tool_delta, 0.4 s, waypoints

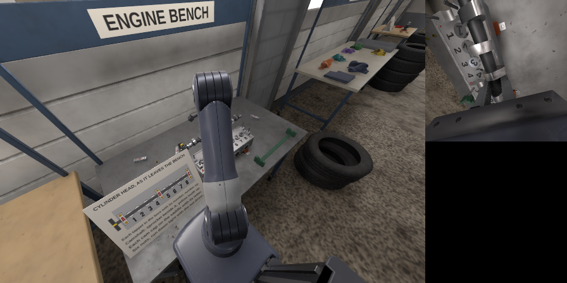R -15 589 592, 16 98 -13, -63 20 75, 21. Base. Head -40 48. Camera 778, 0 74 67, 100 0 0

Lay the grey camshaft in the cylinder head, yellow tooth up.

R497439517502500500479 B500500500 E501500
